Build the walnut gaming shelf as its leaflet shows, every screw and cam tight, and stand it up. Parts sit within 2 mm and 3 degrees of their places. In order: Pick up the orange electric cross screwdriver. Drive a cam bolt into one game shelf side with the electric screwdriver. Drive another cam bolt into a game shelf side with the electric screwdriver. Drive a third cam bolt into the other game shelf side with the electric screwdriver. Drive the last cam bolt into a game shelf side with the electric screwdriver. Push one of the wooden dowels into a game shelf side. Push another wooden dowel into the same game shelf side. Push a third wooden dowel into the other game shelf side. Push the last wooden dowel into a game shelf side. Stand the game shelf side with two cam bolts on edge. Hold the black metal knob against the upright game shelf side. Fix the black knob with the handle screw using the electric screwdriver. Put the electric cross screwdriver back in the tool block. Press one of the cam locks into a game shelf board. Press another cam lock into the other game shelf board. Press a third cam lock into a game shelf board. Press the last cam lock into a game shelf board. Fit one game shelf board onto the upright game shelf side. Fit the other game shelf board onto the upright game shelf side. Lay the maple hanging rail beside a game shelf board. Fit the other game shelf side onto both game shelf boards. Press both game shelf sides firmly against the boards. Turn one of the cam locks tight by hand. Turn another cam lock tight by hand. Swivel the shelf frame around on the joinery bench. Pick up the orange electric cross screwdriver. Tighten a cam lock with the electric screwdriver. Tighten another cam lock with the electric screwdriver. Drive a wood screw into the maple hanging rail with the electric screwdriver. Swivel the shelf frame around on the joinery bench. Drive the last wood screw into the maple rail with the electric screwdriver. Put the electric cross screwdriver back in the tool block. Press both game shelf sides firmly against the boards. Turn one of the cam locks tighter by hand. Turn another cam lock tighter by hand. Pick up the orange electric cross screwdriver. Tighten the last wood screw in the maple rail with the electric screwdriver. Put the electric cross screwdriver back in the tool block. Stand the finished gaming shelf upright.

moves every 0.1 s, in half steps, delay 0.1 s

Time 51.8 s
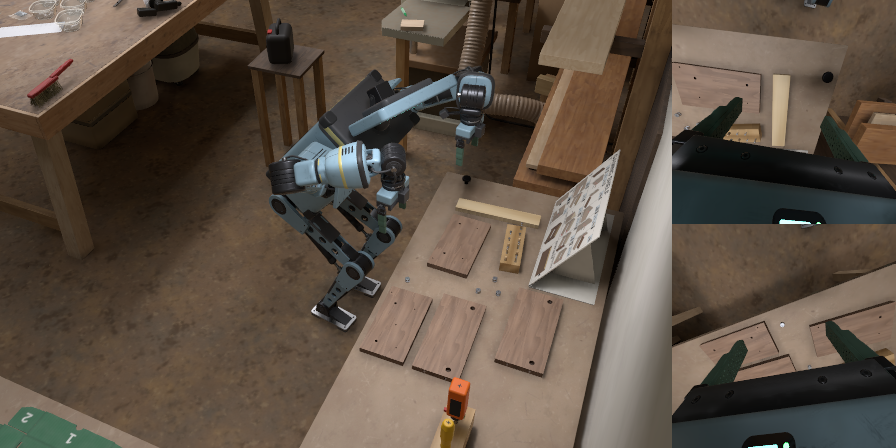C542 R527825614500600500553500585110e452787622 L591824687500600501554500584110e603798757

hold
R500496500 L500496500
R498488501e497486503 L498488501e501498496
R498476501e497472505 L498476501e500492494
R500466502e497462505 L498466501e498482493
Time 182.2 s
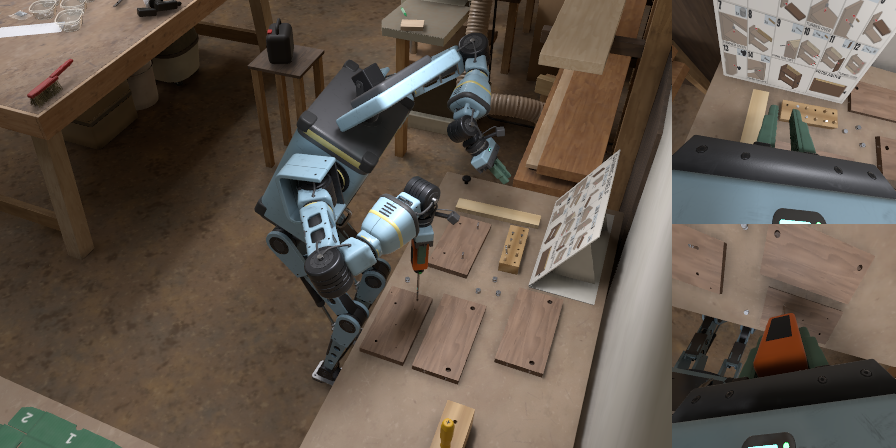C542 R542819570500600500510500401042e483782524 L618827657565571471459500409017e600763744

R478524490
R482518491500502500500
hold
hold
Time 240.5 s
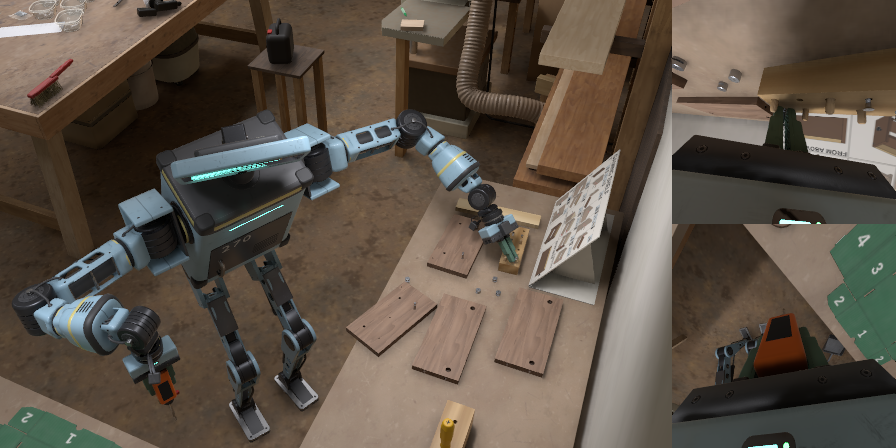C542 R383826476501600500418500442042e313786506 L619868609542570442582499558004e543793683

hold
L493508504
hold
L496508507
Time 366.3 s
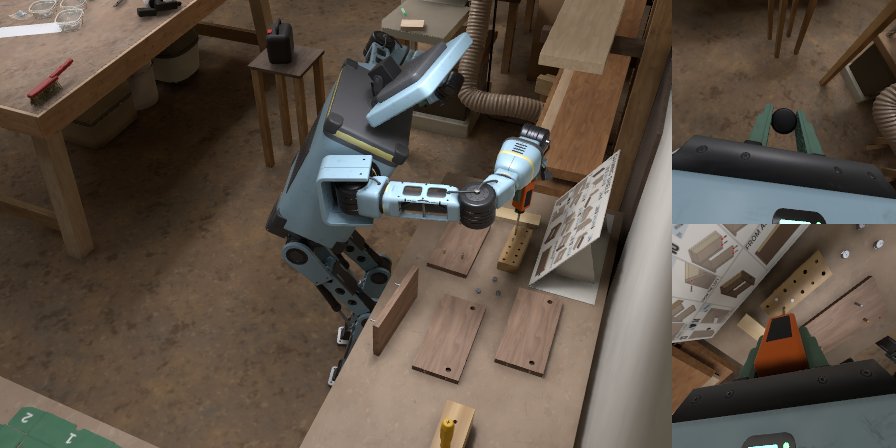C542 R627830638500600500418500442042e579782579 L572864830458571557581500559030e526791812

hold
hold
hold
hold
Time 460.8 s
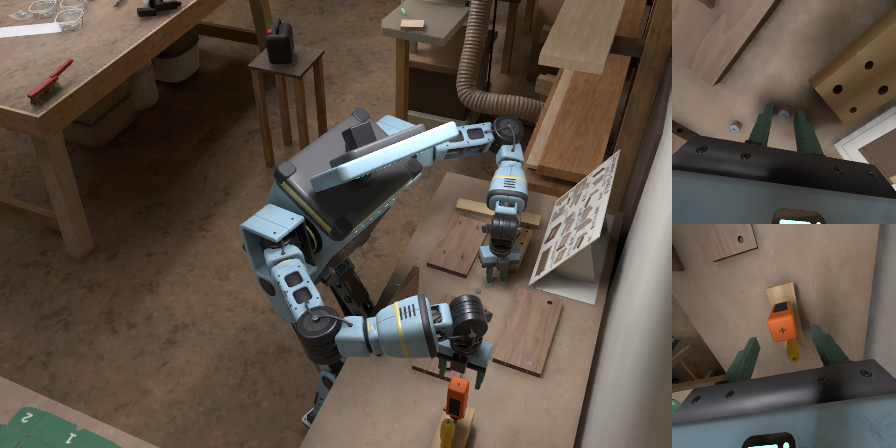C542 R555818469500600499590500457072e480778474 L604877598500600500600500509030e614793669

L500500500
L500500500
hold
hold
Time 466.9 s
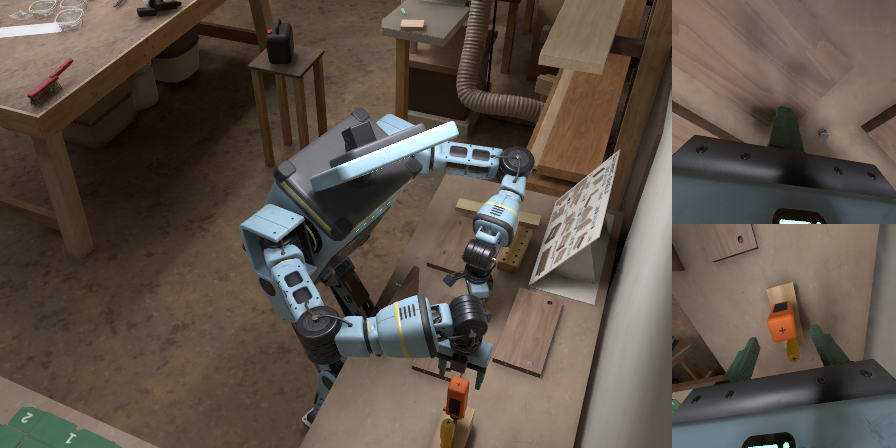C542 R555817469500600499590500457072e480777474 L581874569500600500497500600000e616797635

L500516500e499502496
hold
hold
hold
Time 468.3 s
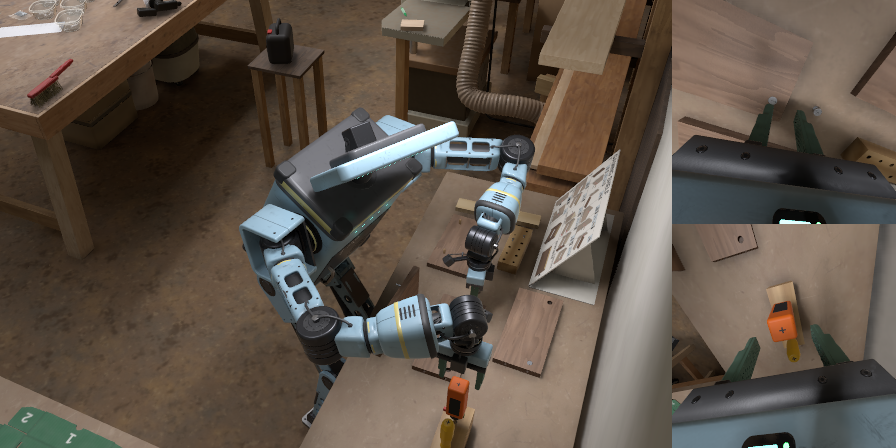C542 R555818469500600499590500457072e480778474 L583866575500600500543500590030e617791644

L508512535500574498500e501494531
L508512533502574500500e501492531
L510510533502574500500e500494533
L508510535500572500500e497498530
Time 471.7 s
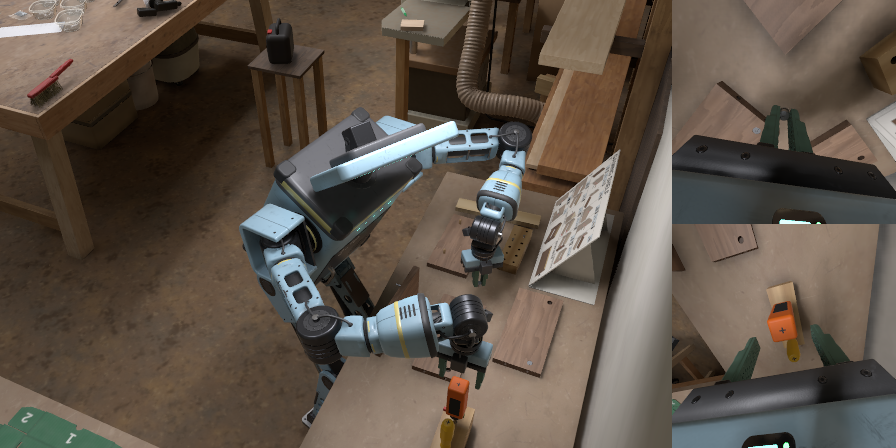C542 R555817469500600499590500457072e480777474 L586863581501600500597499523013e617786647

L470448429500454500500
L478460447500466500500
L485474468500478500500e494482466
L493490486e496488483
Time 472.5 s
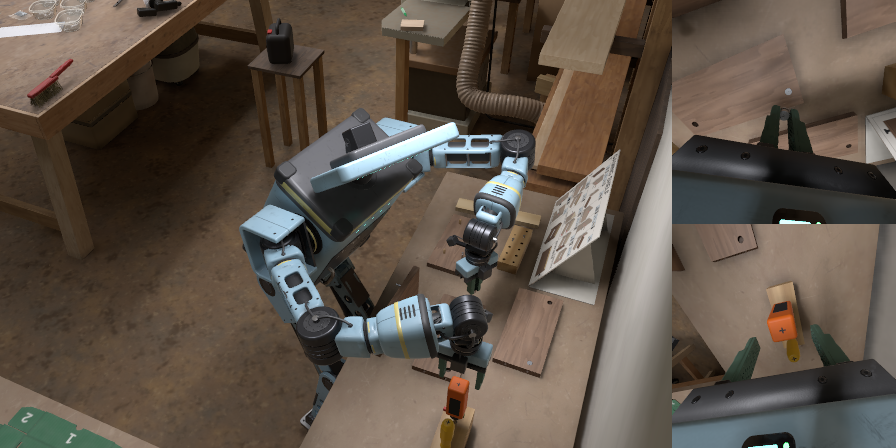C542 R555817469500600499590500457072e480778474 L580852567501600501585499553013e615781633

L500500500500498500500 B501495500
B503488500
L499500498500500500500 B504480501
B505474501
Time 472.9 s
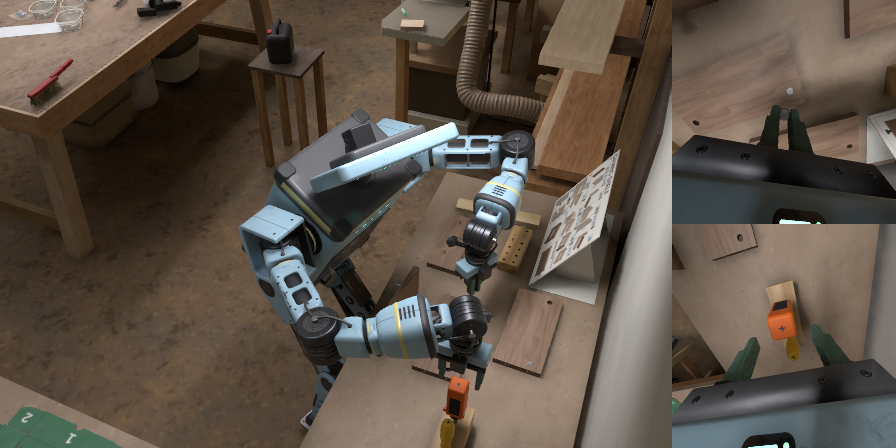C542 R554817466500600499590500457072e478778470 L579852564501600500584499554013e613781629

B506471501
B506470501
B506472502
B505477501
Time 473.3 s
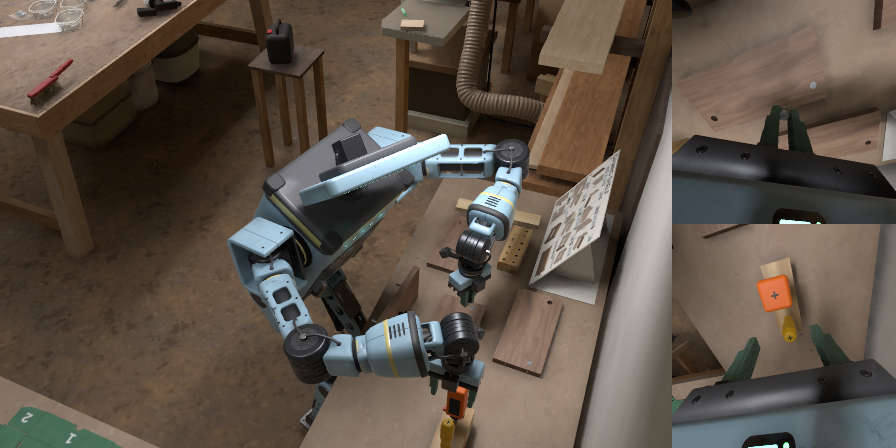C542 R549818456500600499590500457072e473778461 L573852554501600500584499554013e608781621

B504483501
B502491500
hold
hold
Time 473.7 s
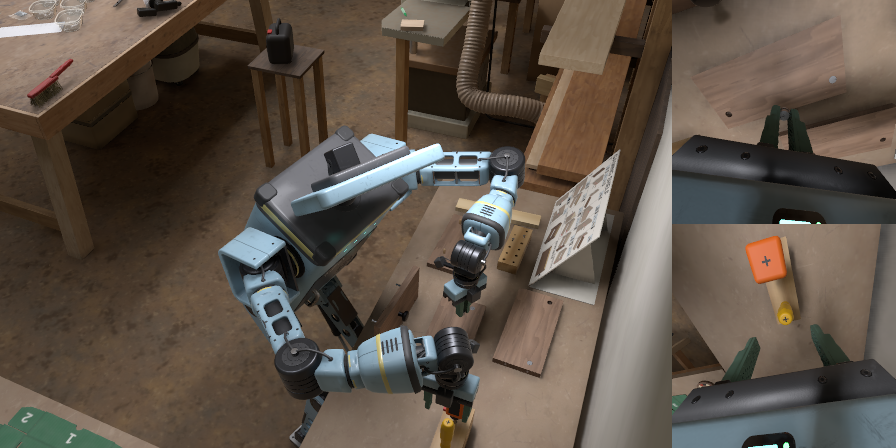C542 R545818448500600500591500458072e470778454 L569852547501600501584499554013e604781614

hold
hold
hold
hold
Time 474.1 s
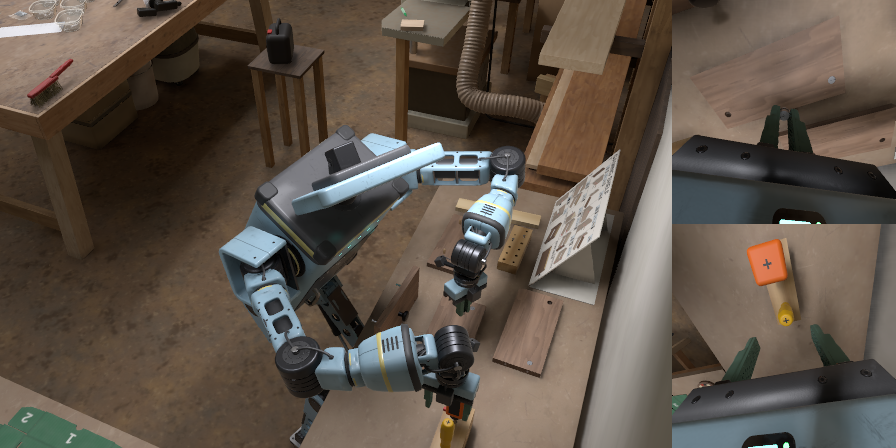C542 R545818449500600499591500458072e470778454 L569852547501600500584499554013e605781614

hold
L493510478
L484524449
L473536419
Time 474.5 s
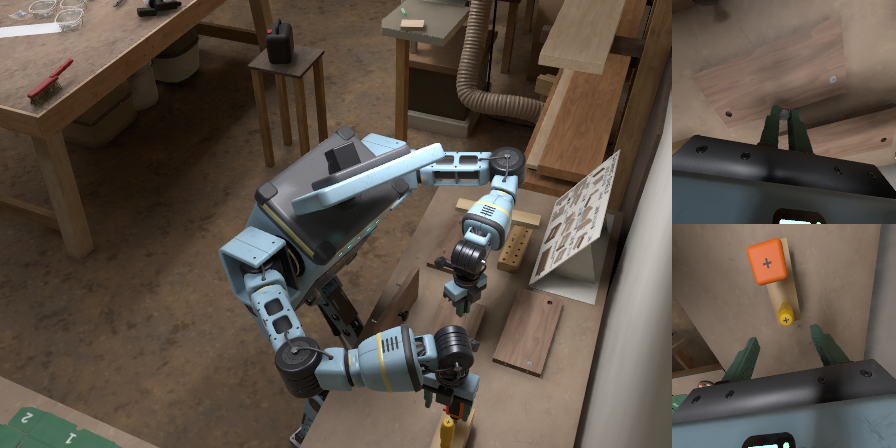C542 R545817449500600499591500458072e470778454 L568854544500600501584499554013e604783608

L467544401
L464548396e460530397
L465546401e455528406
L476534424e463524433
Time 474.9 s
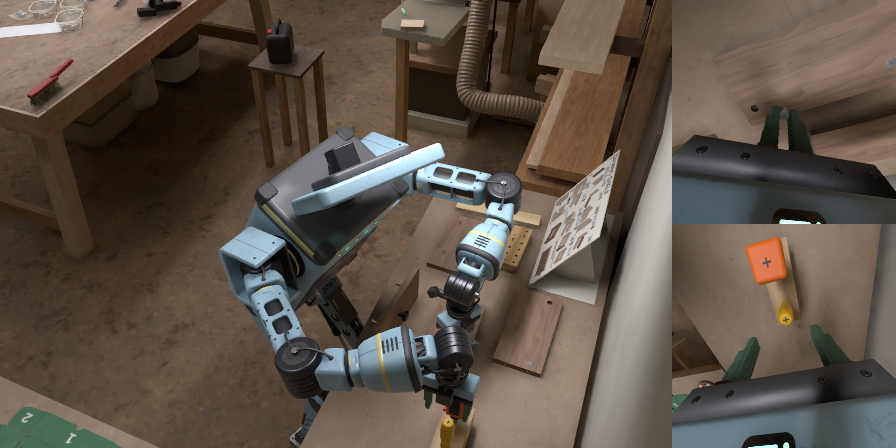C542 R545817449500600499591500458072e470778454 L561864523500600501584499554013e595790586

L485522453e475516459
L493508478
hold
hold
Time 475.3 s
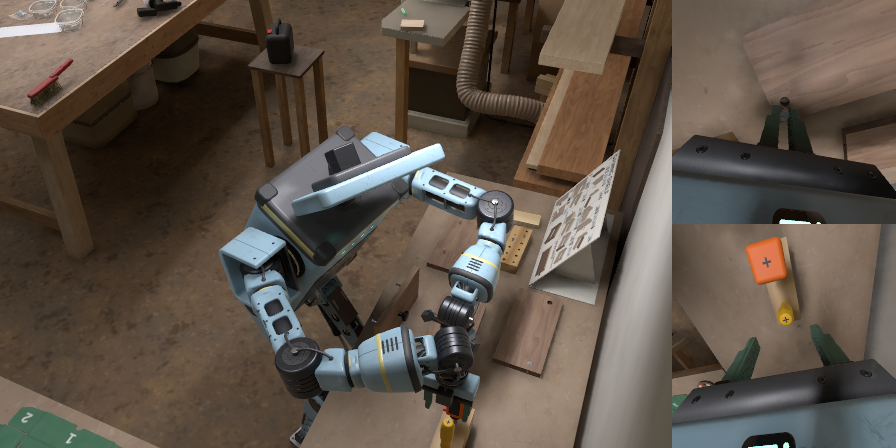C542 R545818449500600499591500458072e470778454 L558868514501600501584499554013e592792581

hold
L499506504
L497514505
L496522507
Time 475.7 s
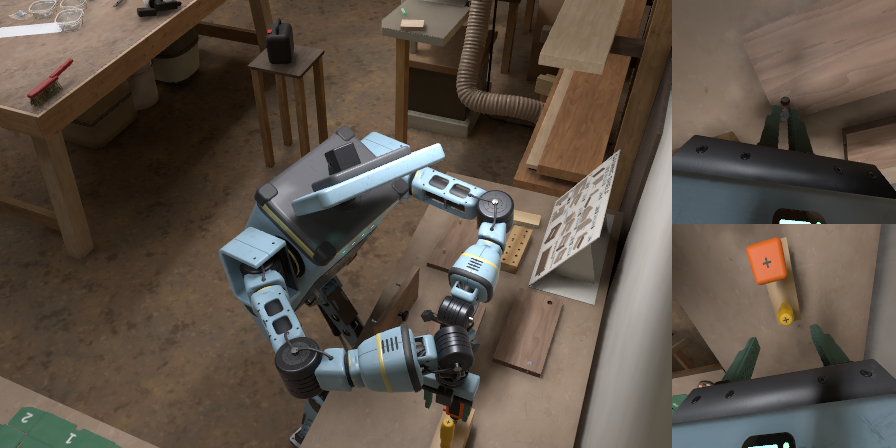C542 R545818449500600499591500458072e470778454 L557869515501600500584499554013e592793581

L496524509500498500500
L498520508
L500512502
L500508500
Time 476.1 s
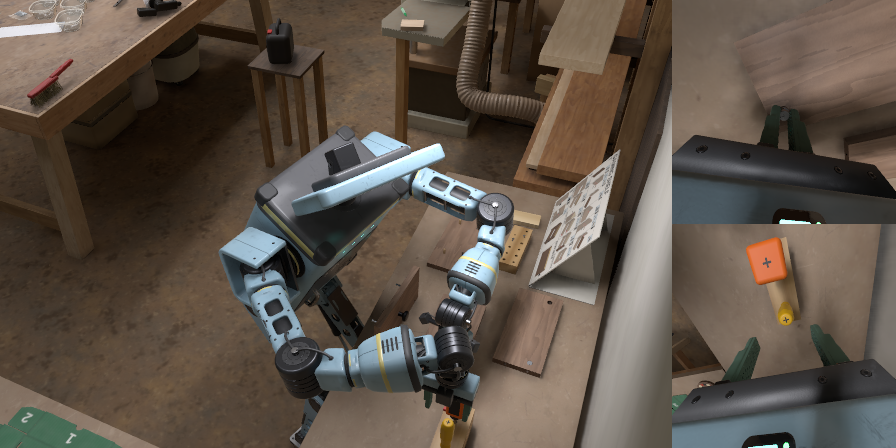C542 R545818449500600499591500458072e470778454 L557873516501600500584499555013e592795581

L500506500
hold
hold
hold
L500502500500500500510
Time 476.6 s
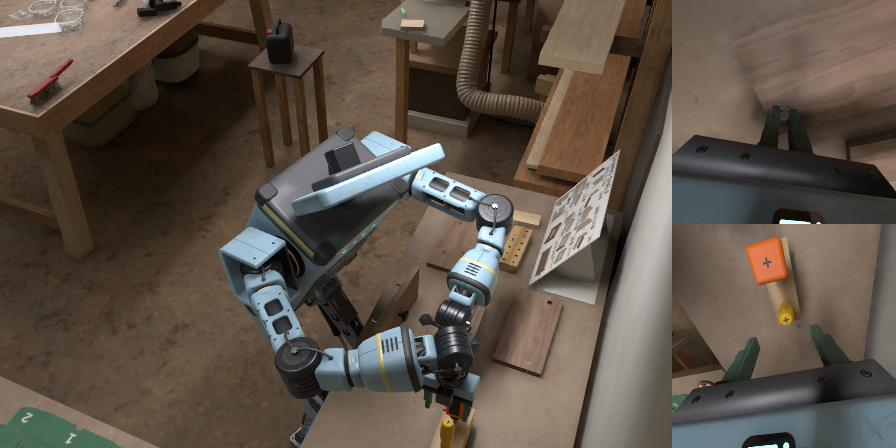C542 R545818449500600499591500458072e470778454 L557874516500600500584500555013e592795581

hold
L500500500
hold
L500492500
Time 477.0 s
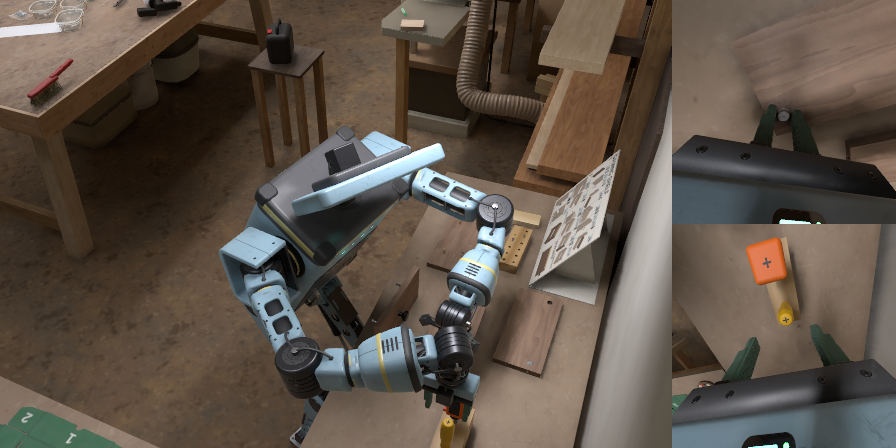C542 R545818449500600499591500458072e470778454 L557874516500600500584499555023e592795581

L500482500
L500480500
hold
hold
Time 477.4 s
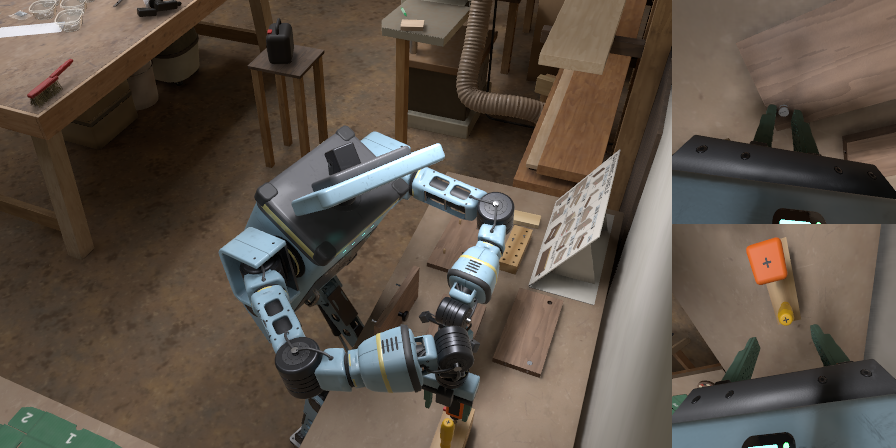C542 R545818449500600499591500458072e470778454 L557871516500600500584500555023e592794582

L500500498500502502477
hold
L500500500500500500500
hold
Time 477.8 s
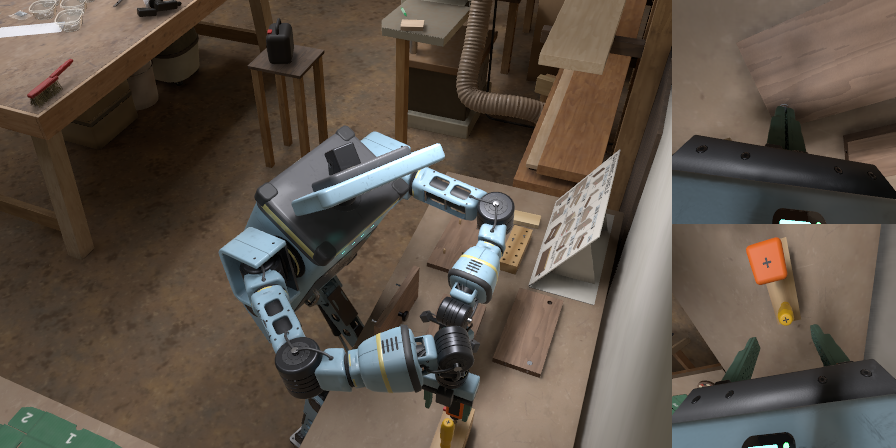C542 R545818449500600499591500458072e470778454 L557871516500600500584500554000e592794582

hold
L500504500
L500508500
L500514500
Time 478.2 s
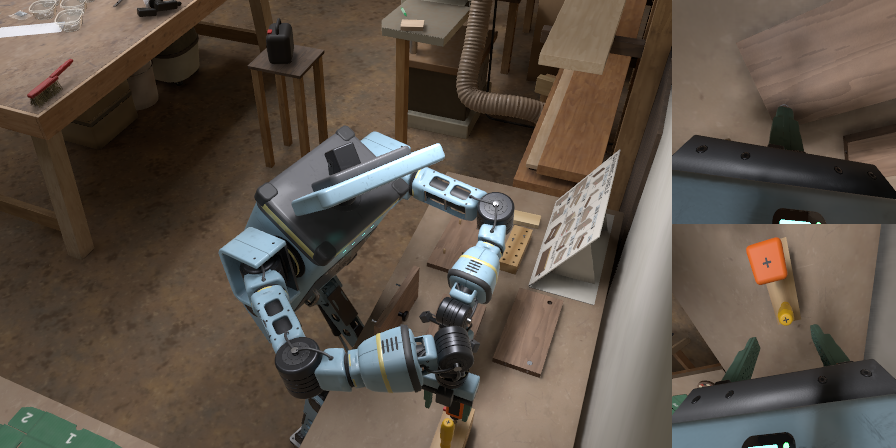C542 R545818449500600499591500458072e470778454 L557871516500600500584500554000e592794582

L500516500
L500518500
L500518500
L500514500
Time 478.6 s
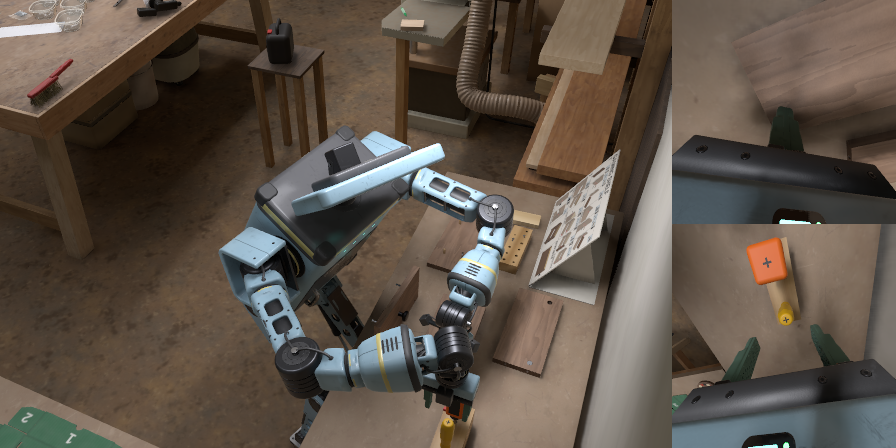C542 R545817449500600499591500458072e470778454 L557874516500600500584500554000e592796582

L500516500
hold
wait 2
R500470498 L500508500
R500440498 L500498500
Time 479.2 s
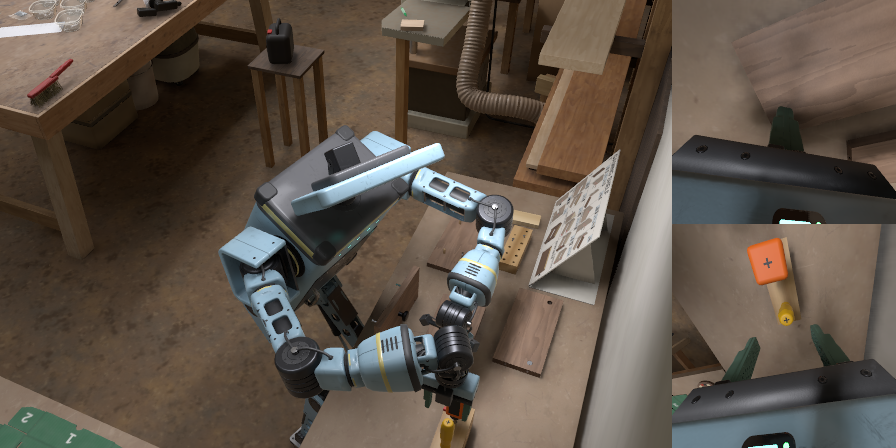C542 R545817449500600499591500458072e470777454 L557874516500600500584500554000e592796582

R502430500e507458514 L500474500e501478502
R501438502e505450514 L500450500e503464503
R500462502e500464510 L500450500
Re503492503 L498466501
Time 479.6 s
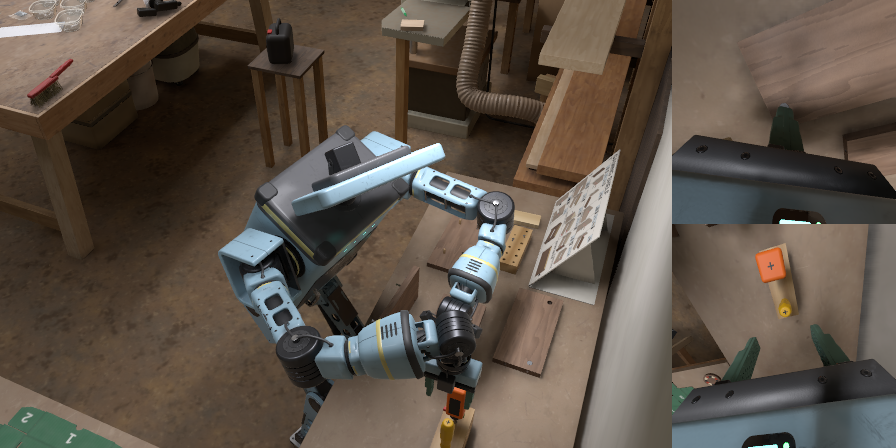C542 R545803449500600499591499457072e472768457 L557867516500600500584500554000e592791582

R500500498 L500482498
hold
L500498500
hold
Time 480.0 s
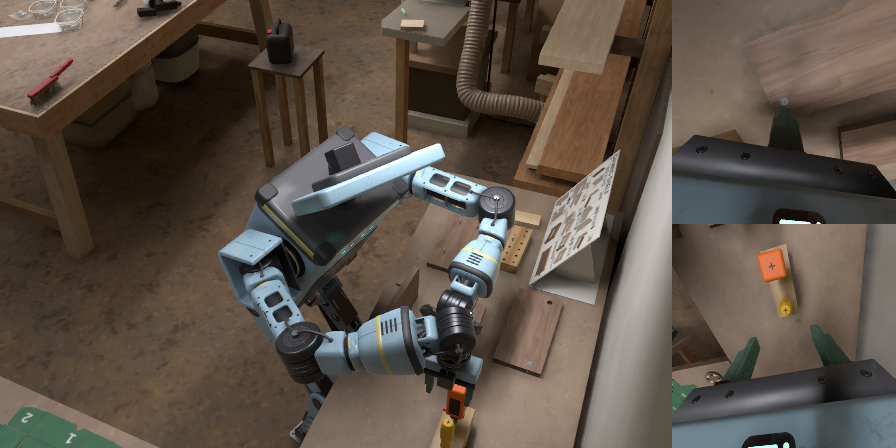C542 R545803449500600499591500457072e472769457 L557864516500600500584500554000e593790582

hold
B499503499
B497507496
B495511493
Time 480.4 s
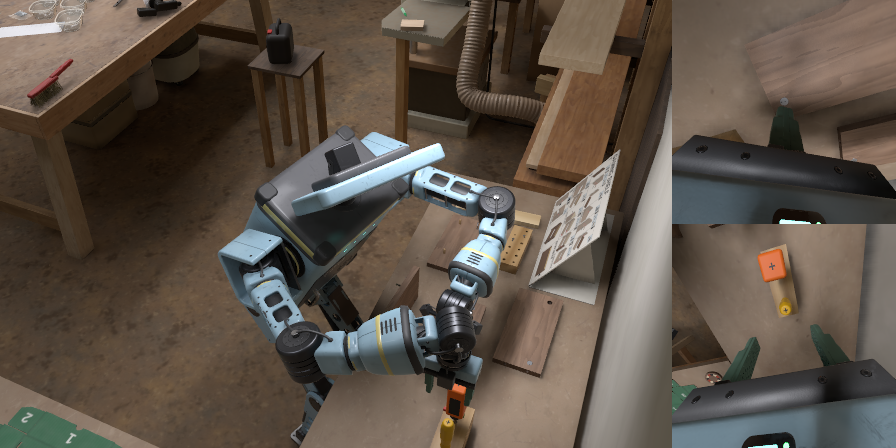C542 R545803449500600499590500457072e472769457 L557864516500600500584500554000e593790583

B494516491
B492521488
B491525486
B489528484
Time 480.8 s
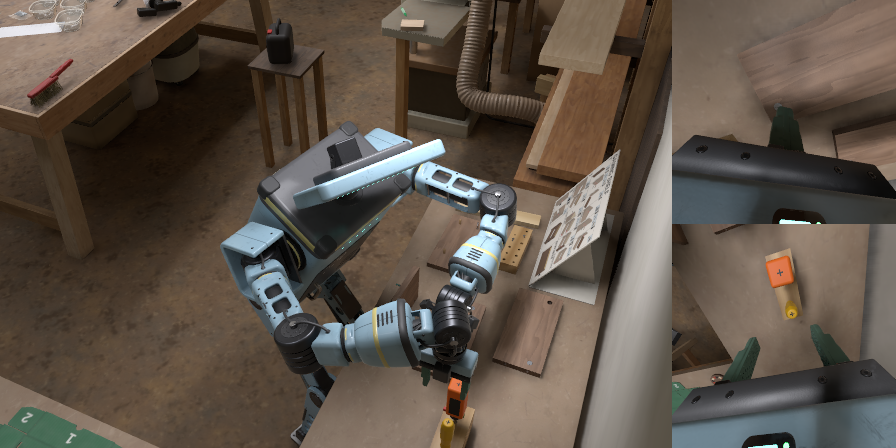C542 R544803454500600499589500455072e470769464 L557864521500600500586500552000e595790586

B488530482
B487533481
B487535480
B486536479
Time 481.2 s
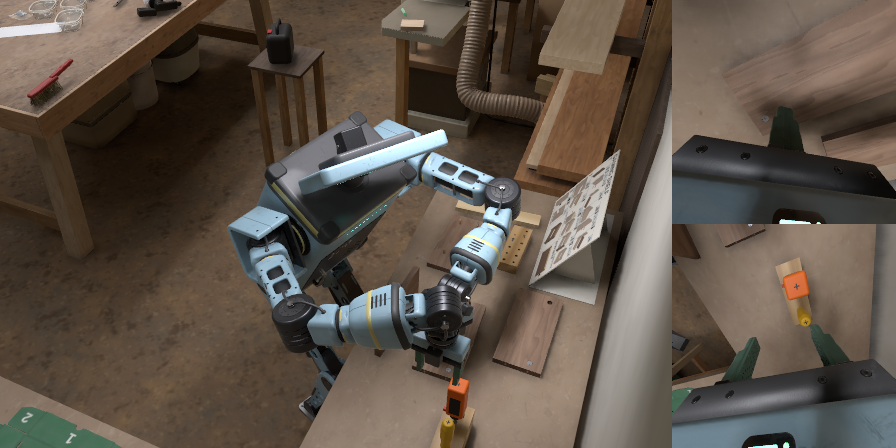C542 R541803465500600499586499450072e468769481 L558864531500600500589500546000e600790595

B486537479
L500500500 B486537479
B486536479
B487535479
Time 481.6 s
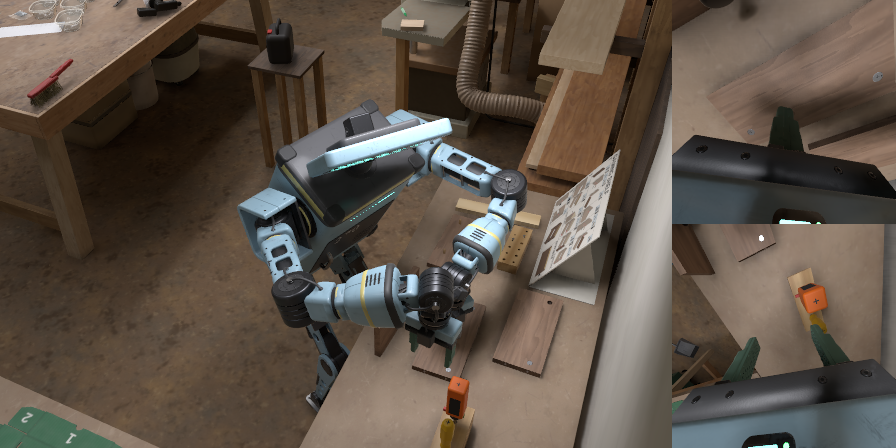C542 R539803476500600499583499445072e467769494 L560864540500600500591500541000e605790601

B488534480
B488531482
B489528484
B490524486
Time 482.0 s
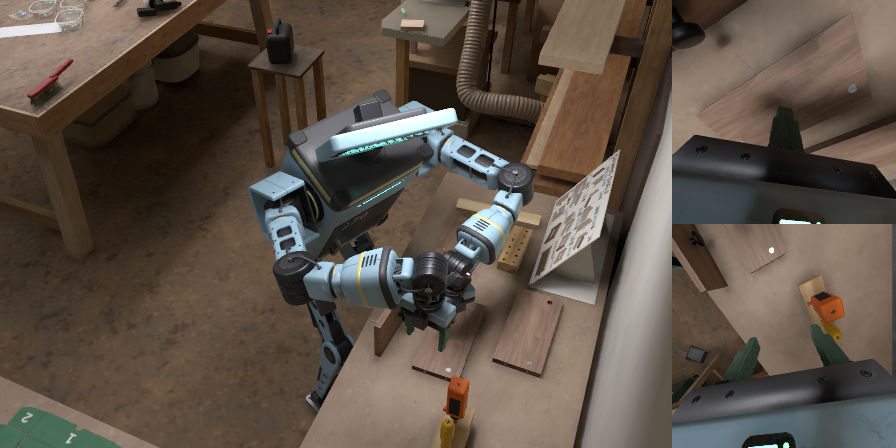C542 R537803488500600499579500439072e466769513 L562864551500600500594500535000e612790609

B492520488
B494517490
B496512493
B497508496
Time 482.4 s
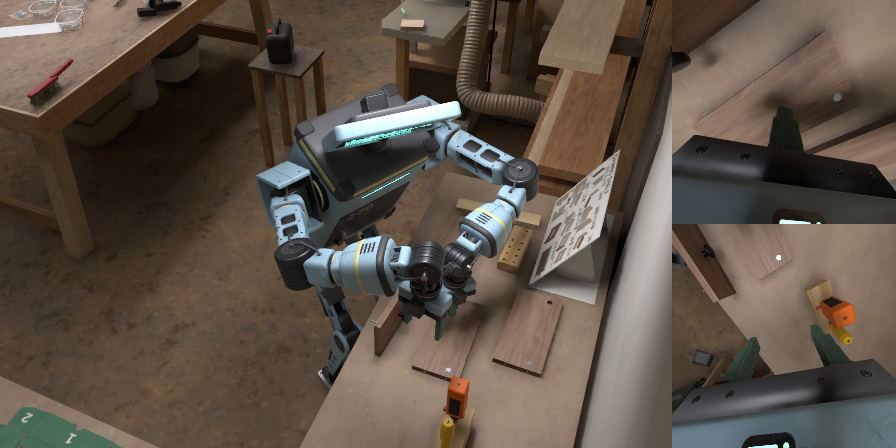C542 R536802494500600499577499437072e467769519 L564864556500600500595500532000e615790612

hold
hold
hold
hold
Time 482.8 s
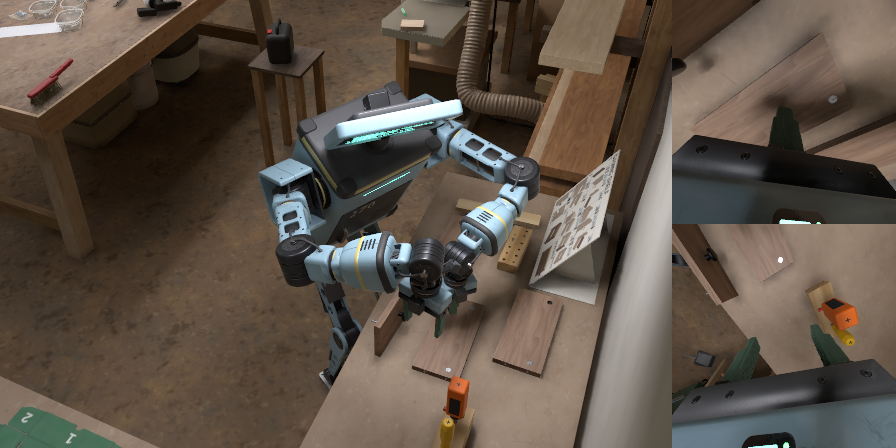C542 R536803495500600499577500436072e467769521 L564864557500600500595500531000e615790613

hold
hold
L498478501500502500530
L497452505500504500500
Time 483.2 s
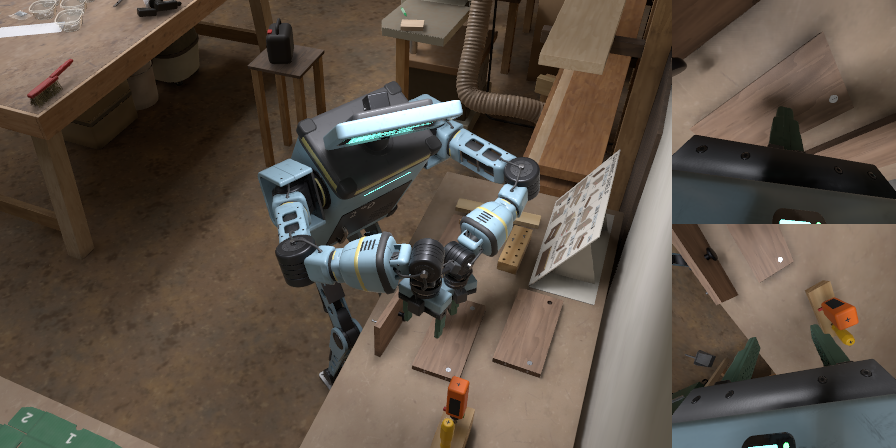C542 R536803495500600499577500436072e467769521 L564864557500600500595500531000e616789613

L493424513500506500500
L486410521500506500500
L476422537500508500500e503450511
L463448557500508500500e507460514
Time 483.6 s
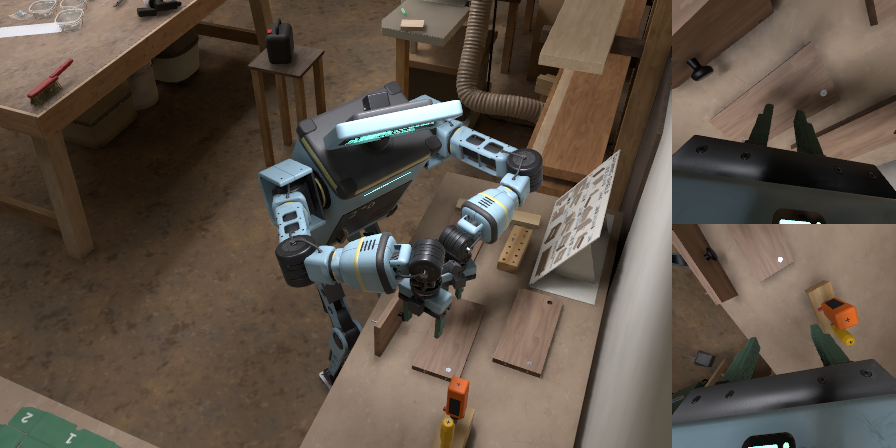C542 R536803495500600499577500436072e467768521 L562847561500600500596500527030e617779615

L452474577500508500500e505472512
L444492591502508500500
L441500595502508500500
L439506594500508500500
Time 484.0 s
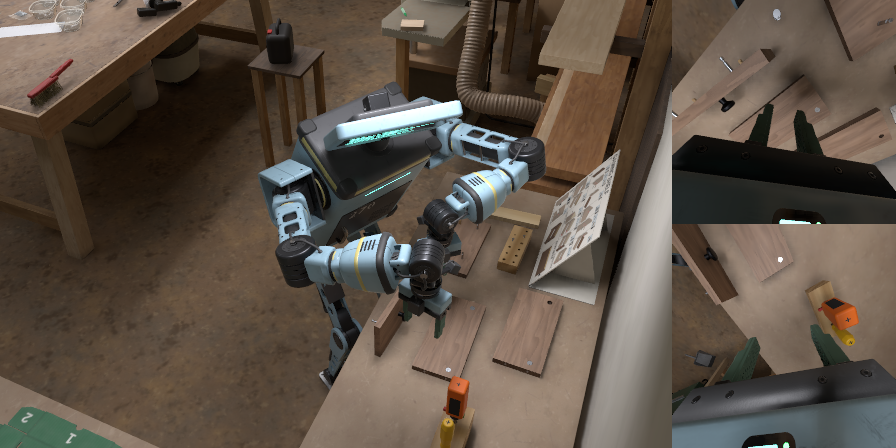C542 R536803495500600499577500436072e467769521 L553841576500600500598500521030e618775617

L446518585500508500500
L453534573502508500500
L465560557502506500500e479524476
L475580541502506500500e478540474
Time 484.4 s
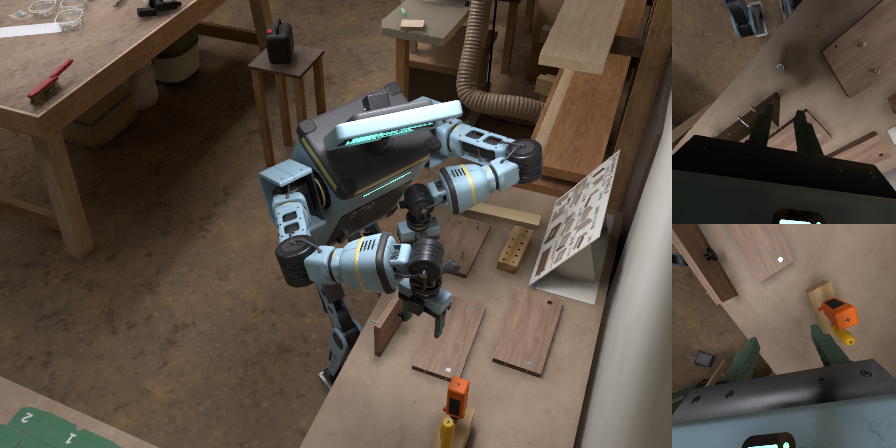C542 R536802495500600499577500436072e467769521 L541845595500600500599500516030e615776614

L483592527500508500500
L489594518500508500500
L494568509500506500500
L496544507
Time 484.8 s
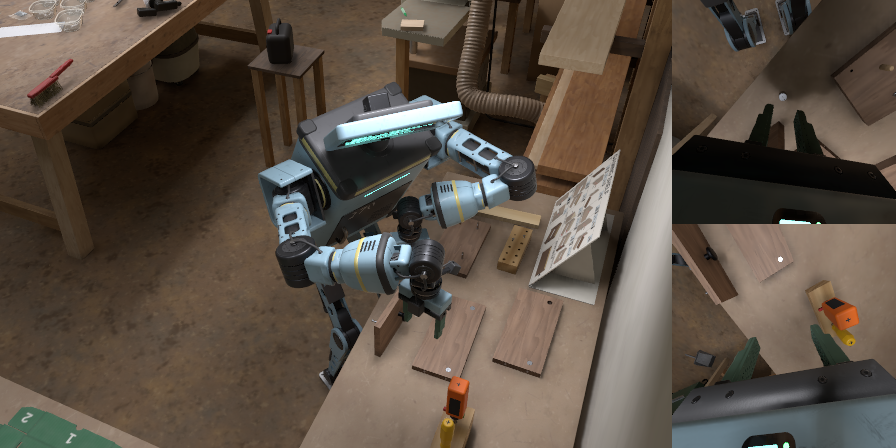C542 R536802495500600499577499436072e467769521 L537864602500600500599500510030e611787609

L499520504
hold
hold
hold
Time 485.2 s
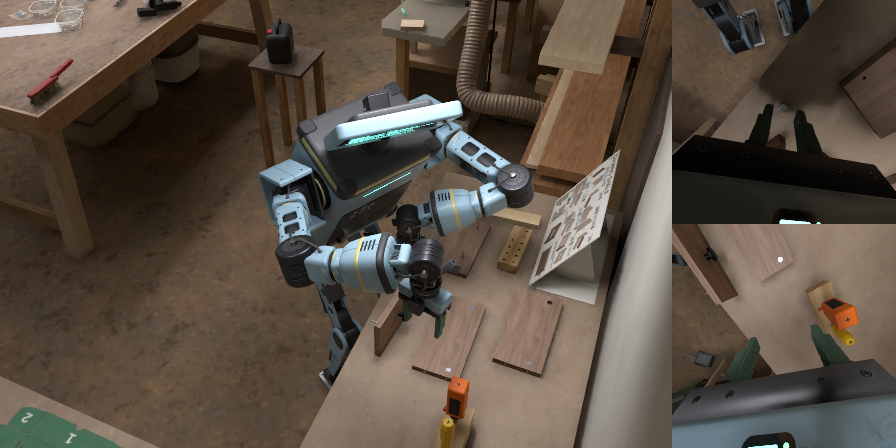C542 R536803495500600499577500436072e467769521 L536870603500600500600500509030e610792608

L498470500
L498440500
L500430500e504448507
L500438502
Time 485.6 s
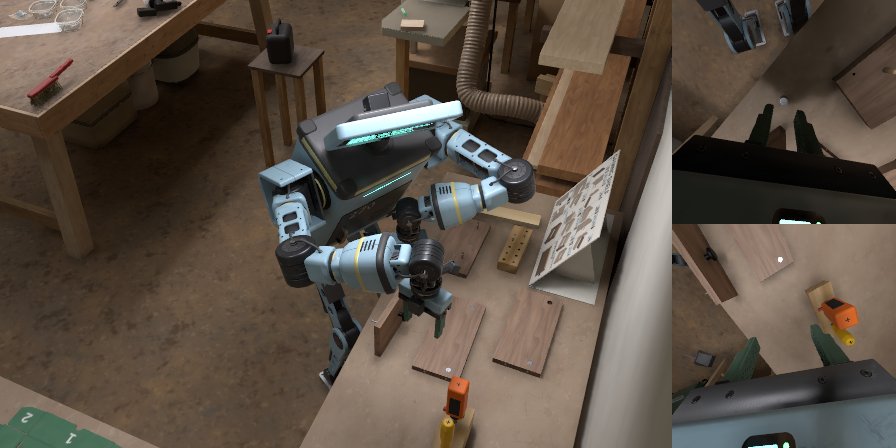C542 R536803495500600499577500436072e467769521 L536860603500600500600500509030e611785609

L500462502
hold
hold
hold
hold
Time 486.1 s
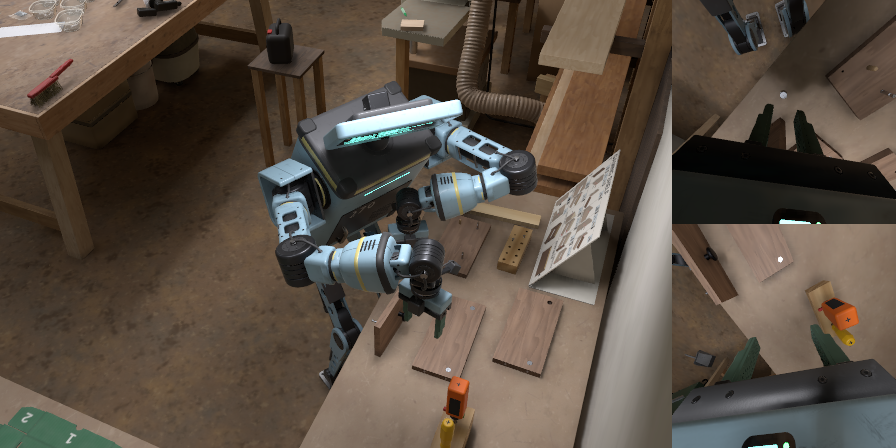C542 R536803495500600499577500436072e467769521 L536855603500600500600500509030e611781610

B500500501
B501500508
B503501521
B506502536
B507503548
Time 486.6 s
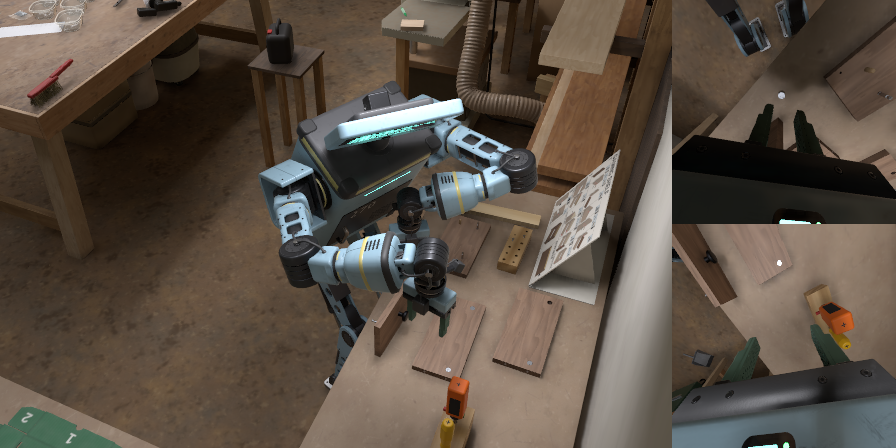C542 R543802497500600499580499440072e476769519 L539855604501600500599499513030e615781616

B509504559
B510505566
B510505570
B510505571
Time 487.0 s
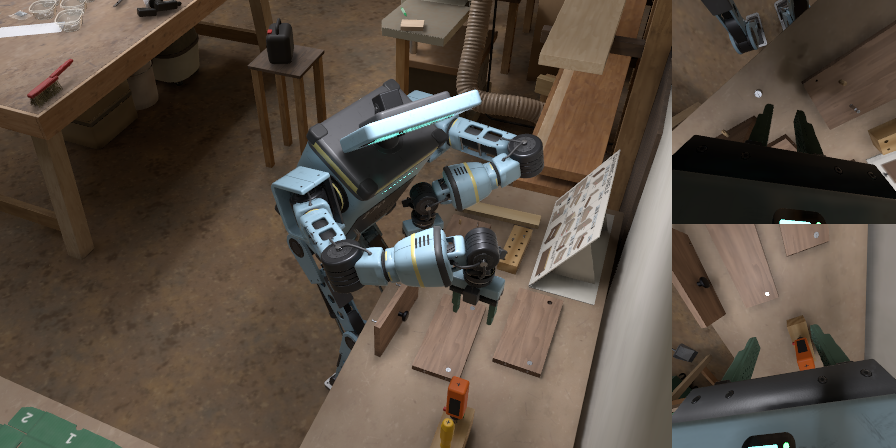C542 R571803504500600499588500453072e498769515 L549855609500600500596500529030e621781631

L500500500 B509505568
B509504562
B508503552
B506502541
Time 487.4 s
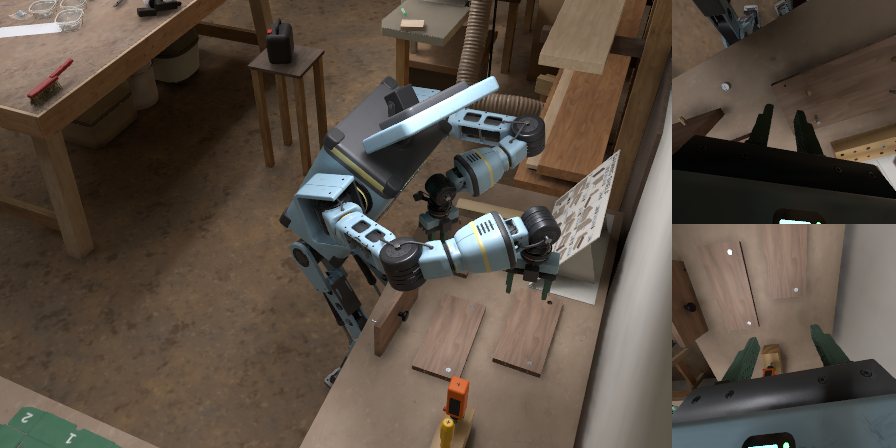C542 R604803520500600499596500472072e530768516 L561855619500600500588500548030e627781655

B504502527
B501501512
hold
hold
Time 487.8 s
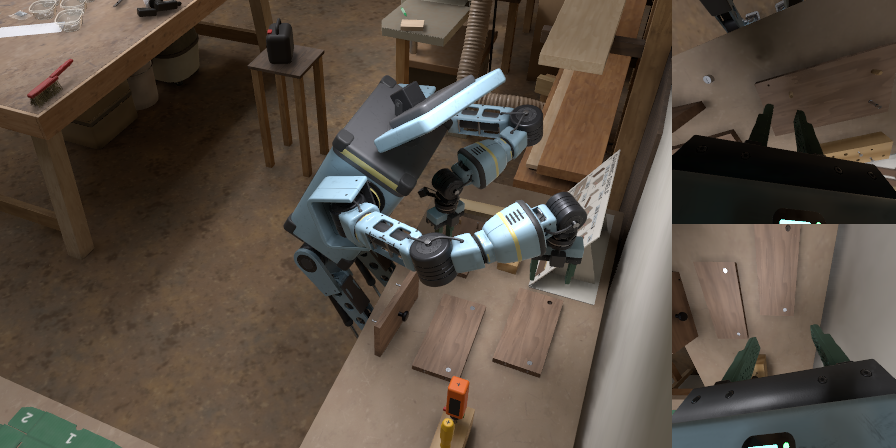C542 R617803529500600499598500481072e543768518 L566855623500600500583500556030e628781665

hold
hold
hold
hold
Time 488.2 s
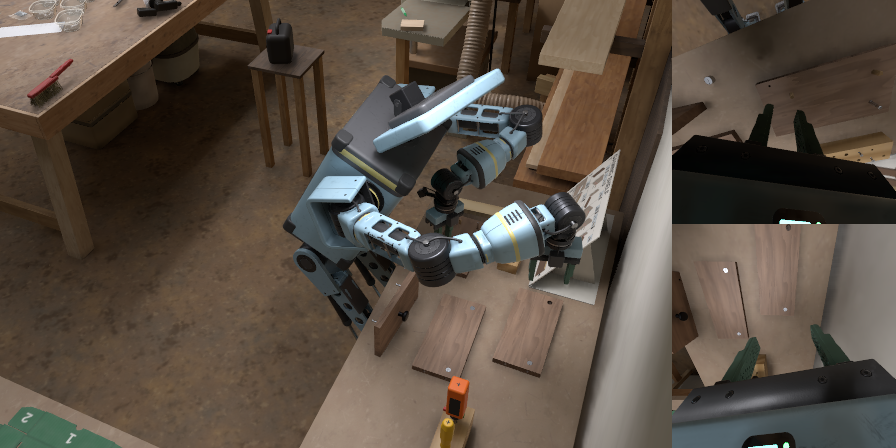C542 R616803529500600499598500481072e543769518 L565855623500600500583500555030e628781665

hold
R502526509500502500504
R504556517500506500500
R504586526500510500500
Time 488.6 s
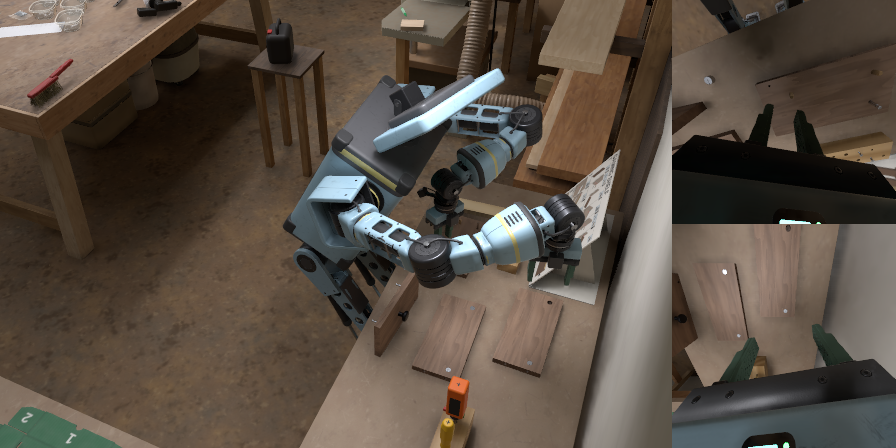C542 R617809531500600499598500479076e543771517 L565855623500600500583500555030e628781665

R504608534500512500500
R505620538500514500500e504552493
R506620541502514500500e507550498
R507620539502514500500e510550502
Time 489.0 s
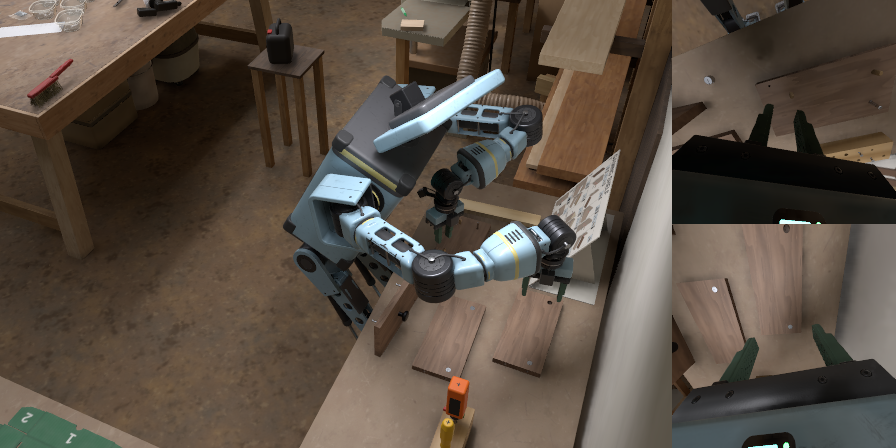C542 R618830537500600499595500470076e544780516 L565855623500600500583500555030e628782665

R507618539500512498500e517552508
R505614536500512498500e516552510
R503610536502512500500e516552512
R503580528500508500500
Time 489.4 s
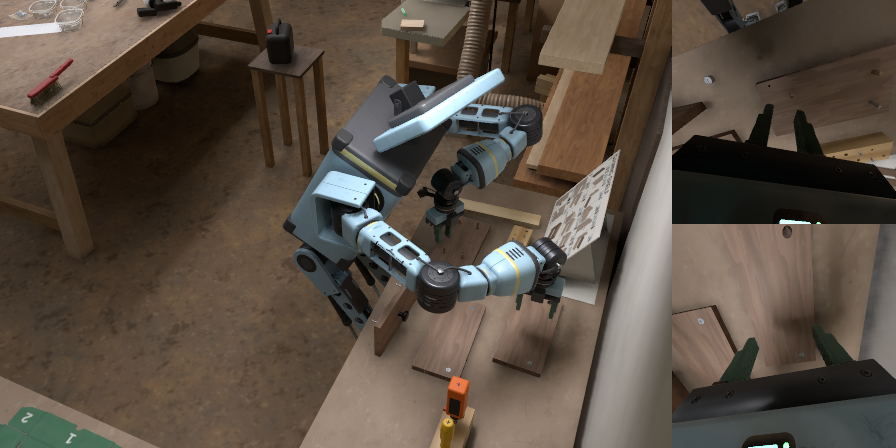C542 R619859547500600500592500460076e548794518 L565855623500600500583500555030e628782665

R504548516500506500500
R500522506
R500506502
hold
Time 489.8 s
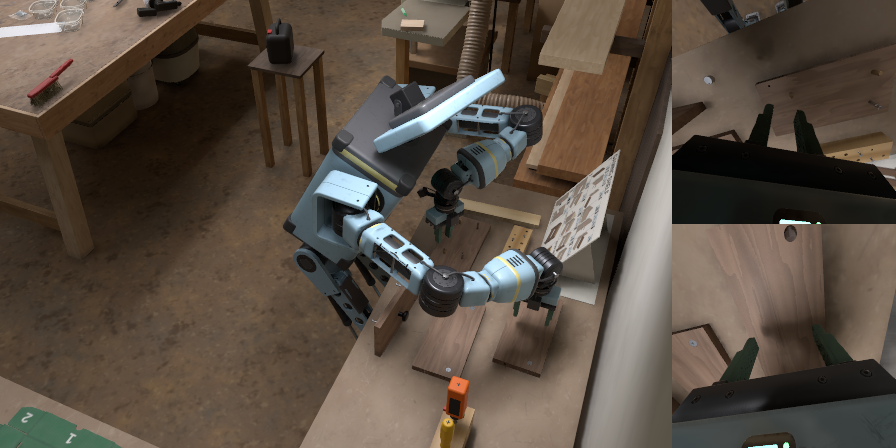C542 R619866549500600500591500458076e549797520 L565855623500600500583500555030e628781665

R500500500
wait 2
R500510498
R502522499
R502534499
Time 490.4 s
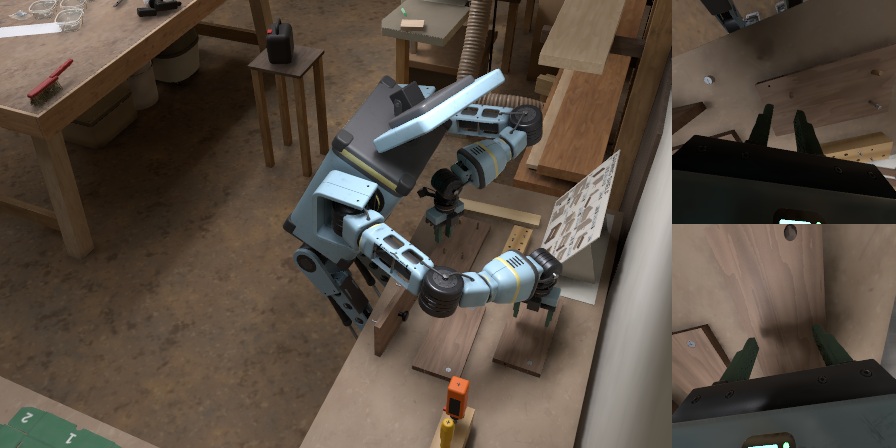C542 R619867549500600500591500458076e549798520 L565855623500600500583500555030e628781665

R502540500
R500534500
R502518500
R500510500
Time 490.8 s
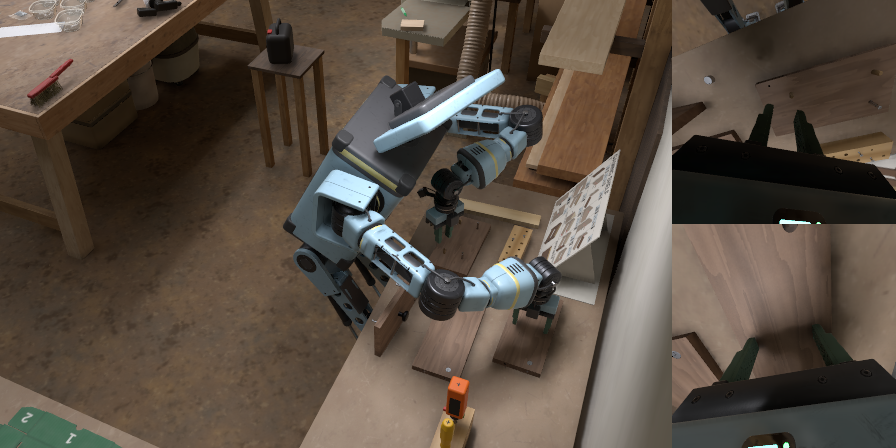C542 R619875549500600500591500458076e550802521 L565855623500600500583500555030e628782665

R500506502
R500508500500500500500
R498508500
R494508492
R486508482
